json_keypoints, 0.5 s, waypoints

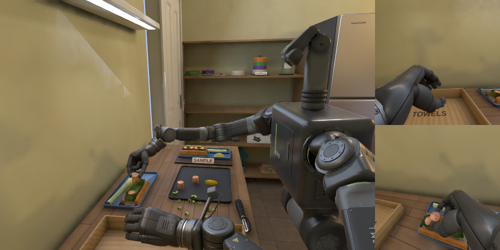R 600 -152 970, 4 71 -70, 100 -6 0, 12, tips 15 27 124, 15 65 125, 7 44 67, -10 41 59, -21 41 54. L 488 182 1002, 58 -58 -57, -79 -22 -58, 29, tips 15 -25 125, 21 -69 126, 4 -69 125, -12 -70 121, -27 -72 109. Base. Camera 334 699 1404, 6 -96 -26, -100 -5 -2
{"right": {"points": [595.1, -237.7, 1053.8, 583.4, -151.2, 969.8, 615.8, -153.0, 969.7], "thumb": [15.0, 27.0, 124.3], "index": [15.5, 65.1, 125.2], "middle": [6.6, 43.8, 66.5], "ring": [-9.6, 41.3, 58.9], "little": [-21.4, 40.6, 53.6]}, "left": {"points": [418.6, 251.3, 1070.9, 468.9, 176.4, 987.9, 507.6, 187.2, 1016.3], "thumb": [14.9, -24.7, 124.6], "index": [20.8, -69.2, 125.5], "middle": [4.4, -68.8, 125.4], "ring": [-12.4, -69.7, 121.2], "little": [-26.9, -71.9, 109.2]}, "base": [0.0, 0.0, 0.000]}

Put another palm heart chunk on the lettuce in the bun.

{"right": {"points": [598.8, -236.4, 1053.5, 595.1, -150.3, 969.4, 615.0, -151.8, 969.3], "thumb": [16.0, 33.4, 122.6], "index": [16.2, 58.9, 123.7], "middle": [6.5, 43.8, 66.4], "ring": [-9.7, 41.5, 58.7], "little": [-21.1, 40.6, 53.4]}, "left": {"points": [418.1, 250.9, 1071.4, 468.5, 176.2, 988.3, 507.3, 187.0, 1016.9], "thumb": [14.8, -24.8, 124.6], "middle": [4.4, -68.5, 125.4], "ring": [-12.4, -68.8, 121.2], "little": [-27.0, -72.0, 109.2]}}
